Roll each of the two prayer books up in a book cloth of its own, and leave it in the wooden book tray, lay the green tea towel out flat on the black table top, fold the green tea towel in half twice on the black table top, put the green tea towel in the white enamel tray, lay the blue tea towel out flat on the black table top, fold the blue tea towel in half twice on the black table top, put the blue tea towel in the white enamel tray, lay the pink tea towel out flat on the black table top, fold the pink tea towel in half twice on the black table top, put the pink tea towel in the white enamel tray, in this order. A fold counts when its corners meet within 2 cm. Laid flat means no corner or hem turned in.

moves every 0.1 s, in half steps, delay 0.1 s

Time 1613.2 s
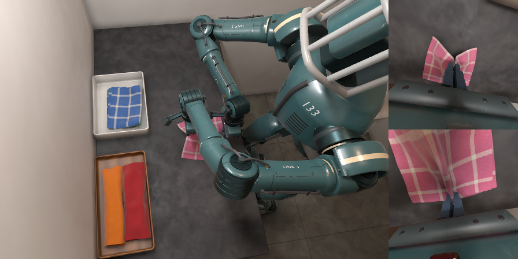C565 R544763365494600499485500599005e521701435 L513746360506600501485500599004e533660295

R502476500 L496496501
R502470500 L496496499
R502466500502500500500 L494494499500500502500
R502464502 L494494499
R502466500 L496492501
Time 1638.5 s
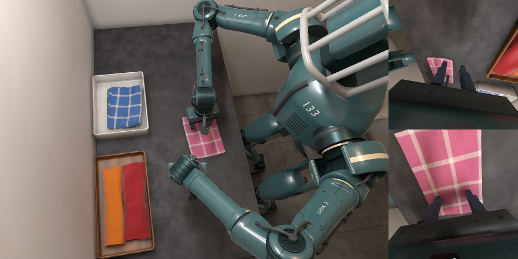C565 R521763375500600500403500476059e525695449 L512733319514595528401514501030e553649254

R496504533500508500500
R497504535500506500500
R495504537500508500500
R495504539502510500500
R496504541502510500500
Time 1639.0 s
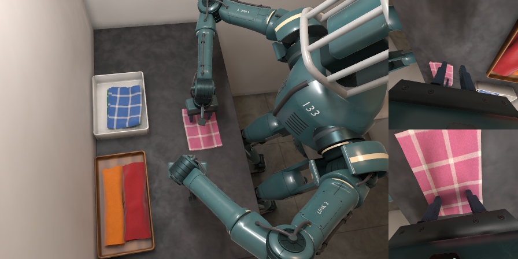C565 R520763384500600499401500483059e529693457 L512733319514595528401514501030e553649254

R498504541500510500500
R497504539500510500500
R495504539502510500500
R497504537502510500500
R499504536500512500500
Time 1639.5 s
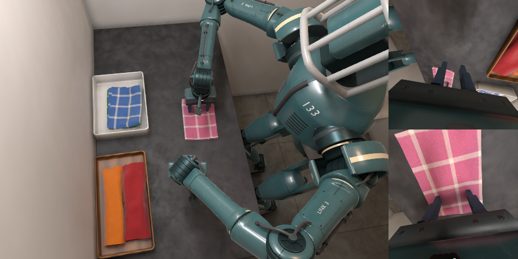C565 R519763394500600500400500492059e535691466 L512733319514595528401514501030e553649254

R499504536500514498500
R499504536500514498500
R501504536502514500500
R501504538502516500500
R501504538500516500500
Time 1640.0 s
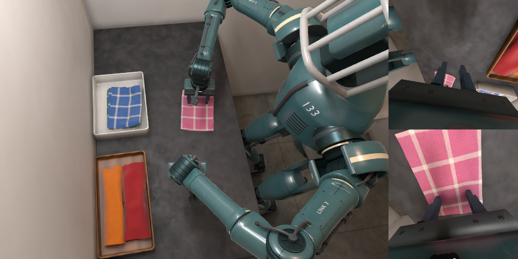C565 R519763403500600500400500504059e542690472 L512733319514595528401514501030e553649254

R503504538500516500500
R503504538502518500500
R503504536502518500500
R505504536500518500500
R505504536500520500500
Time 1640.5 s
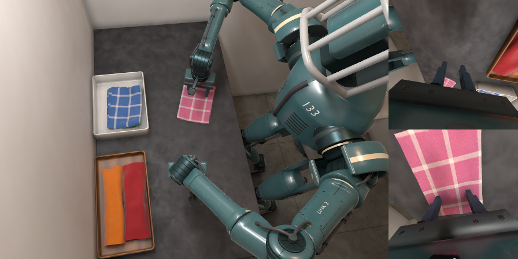C565 R520763412500600500402500519059e550688479 L512733319514595528401514501030e553649254

R505504536500520498500
R505504534502518498500
R505504534502518500500
R507504533500520500500
R509504533500522500500
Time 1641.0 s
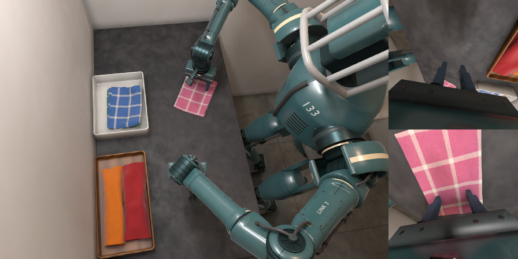C565 R521763422500600499407500538059e557685483 L512733319514595528401514501030e553649254

R509504533500522500500
R509504533502522498500
R511504533502522498500
R510504531500522500500
R512504531500524500500
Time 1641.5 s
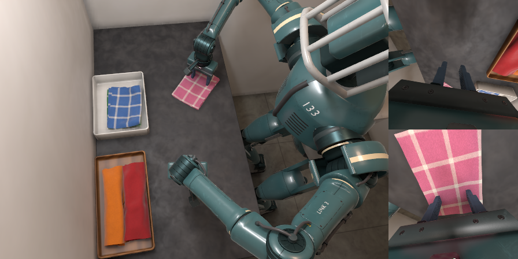C565 R523763429500600500416500554059e564683487 L512733319514595528401514501030e553649254

R512504531500524500500
R514504528502522498500
R514504528502522498500
R514504526500522500500
R515504524500522500500
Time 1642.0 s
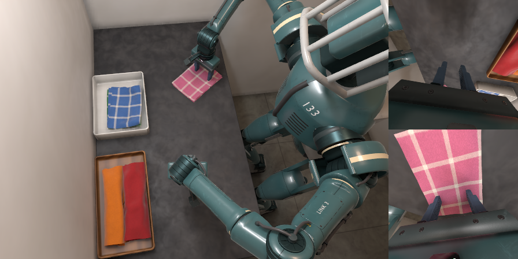C565 R526763437500600499430500571059e571680489 L512733319514595528401514501030e553649254

R515504522500522498500
R517504520500522498500
R517504518502520500500
R521504517502520500500
R523504519500522498500
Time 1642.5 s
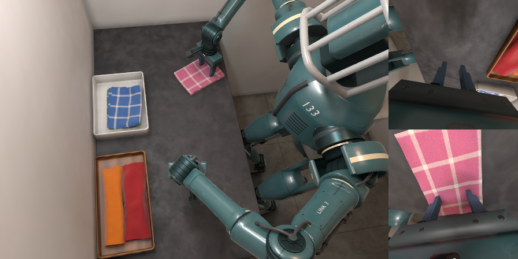C565 R530763442500600500445500583059e577677491 L512733319514595528401514501030e553649254

R523504519500524498500
R523504517500522500500
R525504517500522500500
R526504517500522498500
R524504515500520498500
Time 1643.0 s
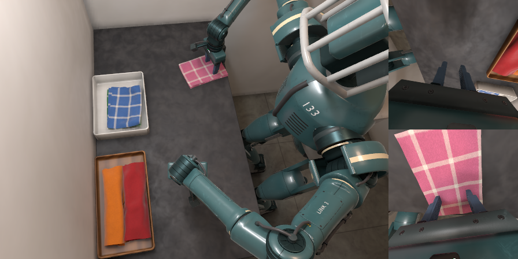C565 R536763446500600499463500593059e584674492 L512733319514595528401514501030e553649254

R522504515500520500500
R522504513502520500500
R522504511500518498500
R520504511500516498500
R517504510500512500500
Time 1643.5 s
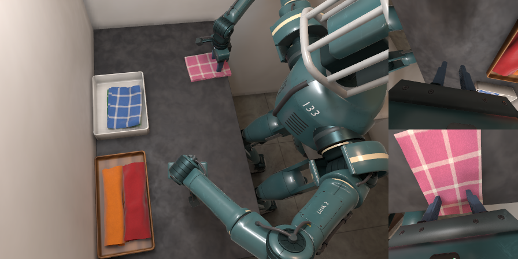C565 R541764449500600499479500598059e590671492 L512733319514595528401514501030e553649254

R515504508500510500500
R511504507500508498500
R507504505
hold
R502504502500502500500
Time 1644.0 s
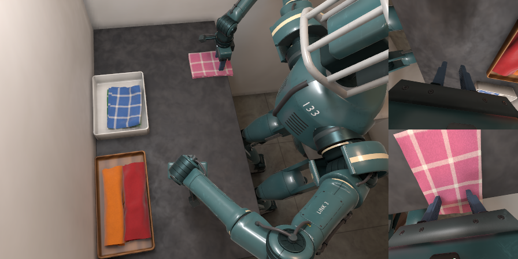C565 R543764450500600499484501599059e592670492 L512733319514595528401514501030e553649254

hold
hold
hold
Re492492499
hold
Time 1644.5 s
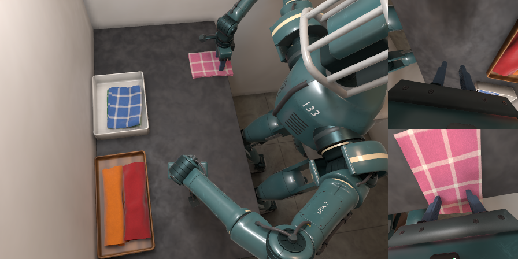C565 R543764450499600500485500599059e592669492 L512733319514595528401514501030e553649254

Re486486498
Re486486498
Re486486498
Re486484498
R502504502e483484496
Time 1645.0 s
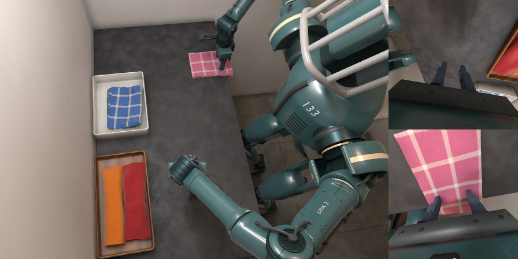C565 R543764450499600500484500599059e588665491 L512733319514595528401514501030e553649254

Re483484496
Re483484496
Re483484496
Re483484496
Re481484495
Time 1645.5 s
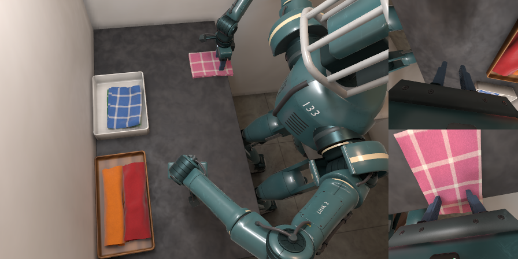C565 R543763450499600500484500599059e584660490 L512733319514595528401514501030e552649254

R502502502
R502494502498498500500e495480495
R500486502496494501500
R500478502496492501500
R500476502496492503500
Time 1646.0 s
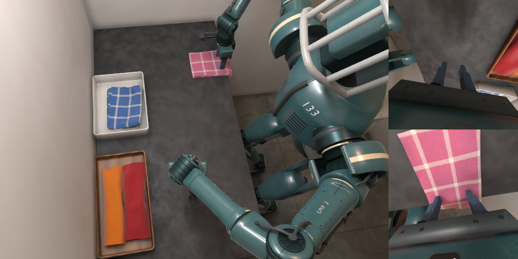C565 R543760451499600497480502598059e584654489 L512733319514595528401514501030e553649254

R500478502494490503500
R500482502494488503500
R501488504495486505500
R503492504495484507500
R505494503495482507500
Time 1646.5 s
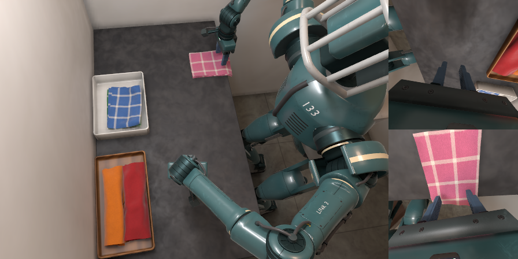C565 R544756451496600493469506595059e587647487 L512733319514595528401514501030e553649254

R505494503495480507500
R505494505495476511500
R507494505496474513500
R507494505496474513500
R506494503496472513500
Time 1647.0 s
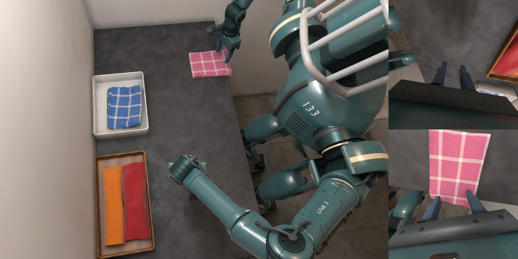C565 R545755453488598486445505584059e590641484 L512733319514595528401514501030e553649254

R509494505496470515500
R509496505496470517500
R509496505498470516500
R509496505500470516500
R508498503500472516500
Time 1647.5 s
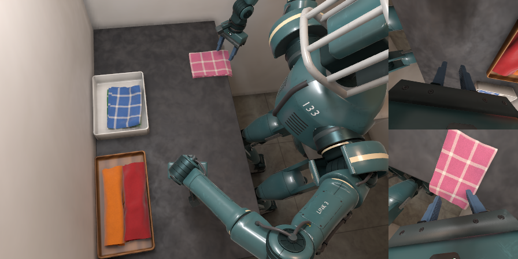C565 R548754454479596480426498567059e593636481 L512733319514595528401514501030e553649254

R508498503500472518500
R508498503502472518500
R508498503504474518500
R508500501504476518500
R506500501506476515500
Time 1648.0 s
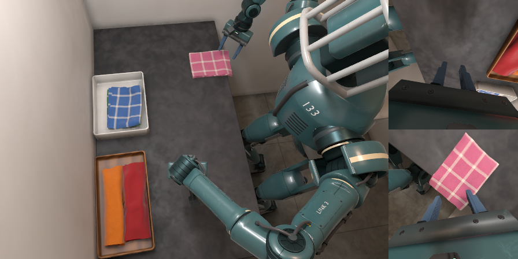C565 R550753454468592476413482545059e601638482 L512733319514595528401514501030e553649254

R506500501508476515500
R508502501508478515500
R508504501510478517500e502498500
R508504499510476517500e466484499
R508506497512476514500e439478496
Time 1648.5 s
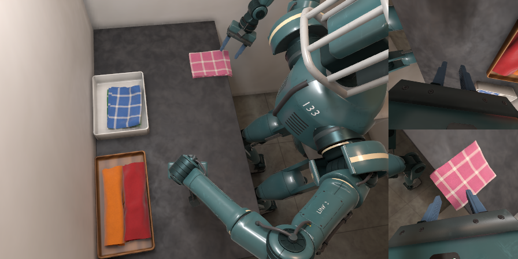C565 R552754455461589476409467525059e603637481 L512733319514595528401514501030e552649254

R506508501514478516500e439486498
R506508501516480516500e456496502
R508506499514480516500e470504504
R508508499514482514500e479510507
R508508499514486514500
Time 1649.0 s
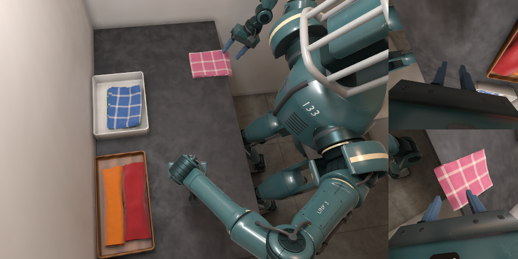C565 R554756454452585479412452502059e591637482 L512733319514595528401514501030e552649254

R506508497512488514500
R508508497510490513500e481518509
R506508499506494513500
R506508499504498514500
R506506499502500514500
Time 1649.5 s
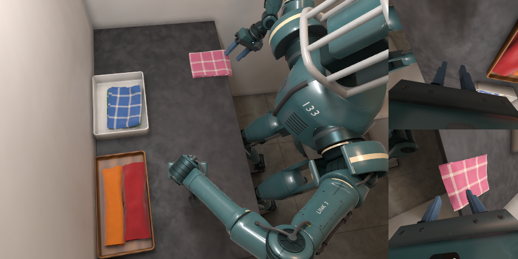C565 R556758454442579482421440491059e588642485 L512733319514595528401514501030e552649254

R506506499502502514500
R506506499500502516500
R506506499500502518500
R506506499500502518500
R508506497500502518500
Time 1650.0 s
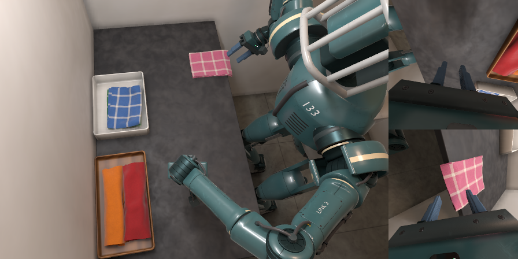C565 R557760454431570484430429492059e587651488 L512733319514595528401514501030e552649254

R508506499499502520500
R506508499499502522500
R506508499499502522500
R506506499499502522500
R506506499501502520500
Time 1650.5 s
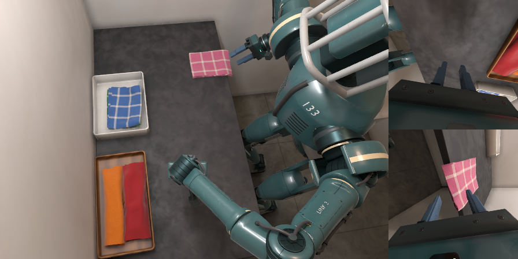C565 R559761454417554485446416495059e584666491 L512733319514595528401514501030e552649254

R506506499501500520500
R506506499499502520500
R506506499499502520500
R504506499499502520500
R504506499498502518500
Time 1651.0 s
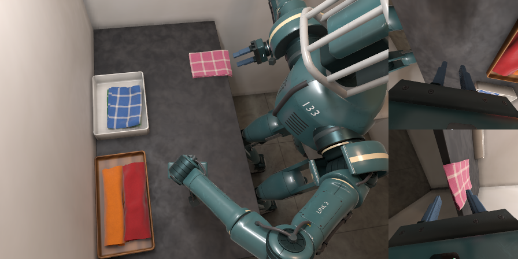C565 R560763453408537485463407496059e582680491 L512733319514595528401514501030e552649254

R504506499500502516500
R504504499500500514500
R504504499500500512500
R502502500499502510500
R502502500499502508500
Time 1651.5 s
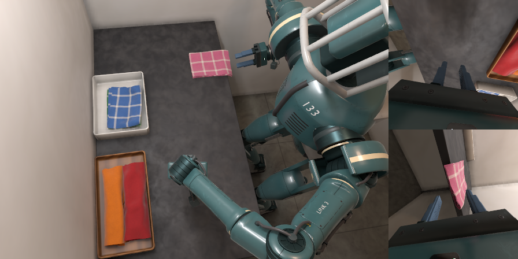C565 R561764453404525486475403497059e581690490 L512733319514595528401514501030e552649254

R502502500499500506500
hold
hold
R494502499500500502500
R490502497
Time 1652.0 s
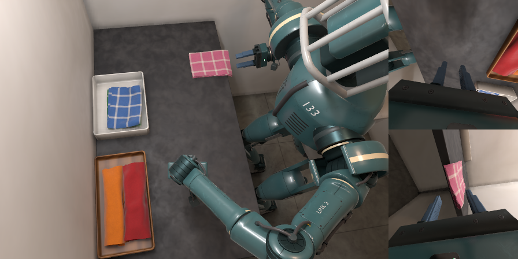C565 R561765453403521486479402497059e581692489 L512733319514595528401514501030e552649254

R486502498501500504500
R483502496501500506500
R483502496
R484502498499500504500
R484502498499500504500
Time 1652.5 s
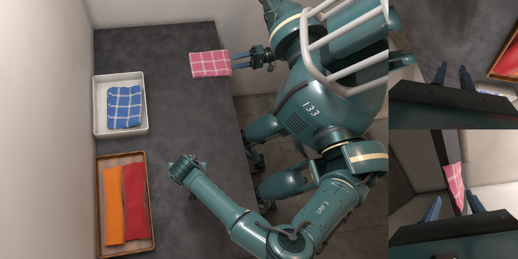C565 R556765452403517486483401497059e580693489 L512733319514595528401514501030e552649254

R481500497
R481500496500500502500
R481500497501500504497
R482500498
R484500498498500502500
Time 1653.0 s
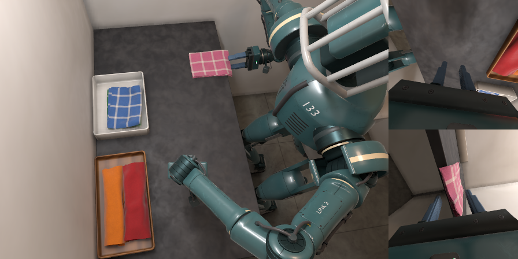C565 R551765452402515486485401497056e579694489 L512733319514595528401514501030e552649254

R488500498
R492500499500500502496
R496498501
R500496500500500500495
R500492500
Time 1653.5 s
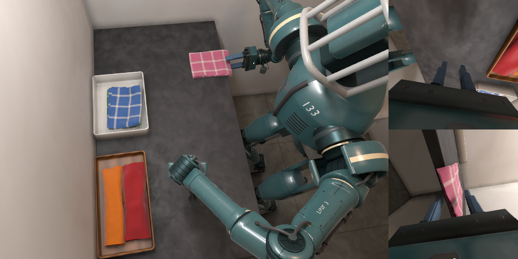C565 R550764451402514486486401498047e579693489 L512733319514595528401514501030e552649254

R500490500500500500494
R500490500
R500492500500500500495
R500494500
R500494500500500500495
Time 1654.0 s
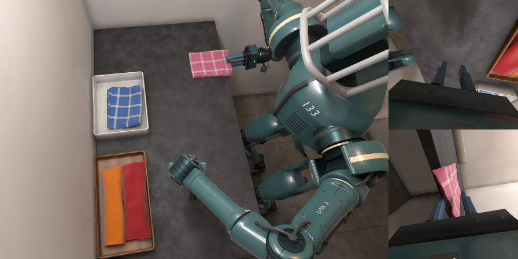C565 R550762451402514486486401498032e579691490 L512733319514595528401514501030e552649254

R502494500
R502496500500500500494
R502496500
hold
R502498500500500500494
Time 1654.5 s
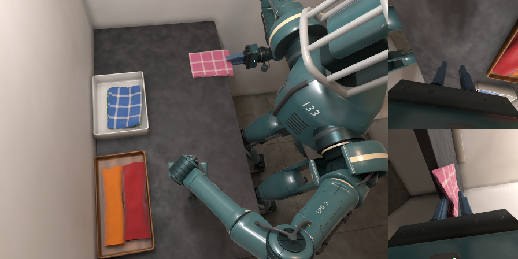C565 R550761451402514486486401498025e580690490 L512733319514595528401514501030e552649254

hold
hold
hold
R500500500500500500495
R500502500
R500504500500500500485
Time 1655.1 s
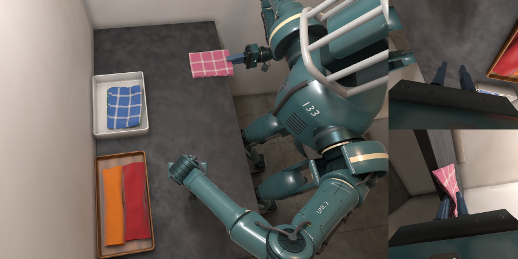C565 R550761451402514486486401498014e580690490 L512733319514595528401514501030e552649254

R498504500
R498504500
R500504500
R500504500
hold
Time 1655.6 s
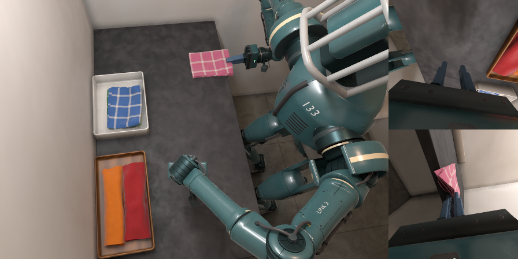C565 R550762451402514486486401498004e580691490 L512733319514595528401514501030e552649254

hold
hold
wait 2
R500498500501500494500
R500496500500500488500
R500496500502498484500
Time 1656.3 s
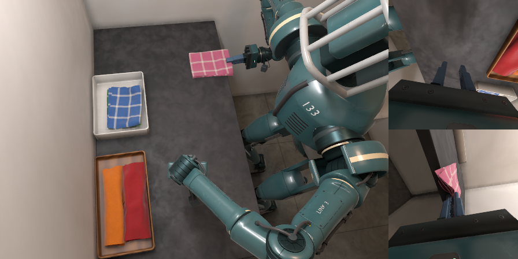C565 R550762451403518486482402497004e580688490 L512733319514595528401514501030e552649254

R498494500502498482500
R498494500503500477500
R498494500503500475500
R498494500502498473500
R498494500502498473500
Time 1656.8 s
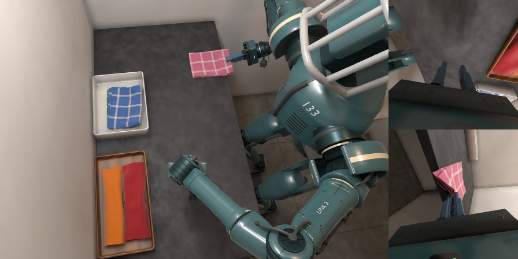C565 R550760451410541486459409494004e583674492 L512733319514595528401514501030e552649254

R498494500502498473500
R498494500503498475500
R498496500503498475500
R498496500501500476500
R498496502501500476500
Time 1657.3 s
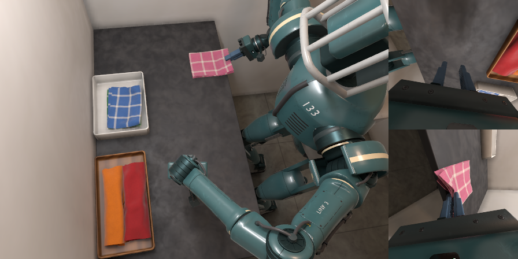C565 R549759451421559486441420492004e586659490 L512733319514595528401514501030e552649254

R496498503500498474500
R496498501500498474500
R498498500500498474500
R498498502502498473500
R498498500502498473500
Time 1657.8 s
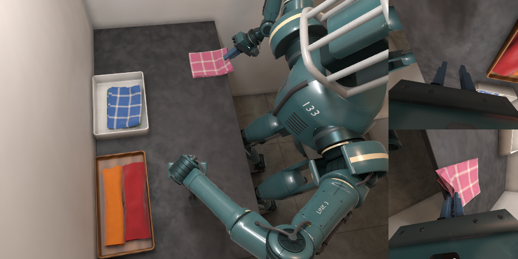C565 R548758452438577485423436490004e588646486 L512733319514595528401514501030e552649254

R496498501500498474500
R496498501501498476500
R496496503501498478500
R494496503501500478500
R494496503501500480500
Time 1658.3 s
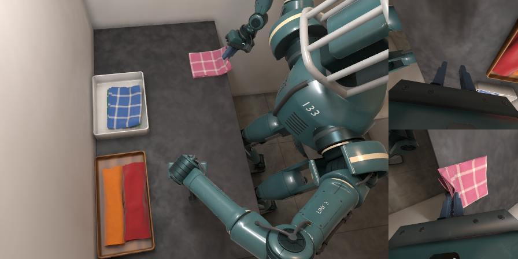C565 R547757452457589485411455489004e582638482 L512733319514595528401514501030e552649254

R494494501502500484500
R492490501502500486500
R488488500502500486500e451468466
R484482498502500486500e450464458
R480476499502500486500
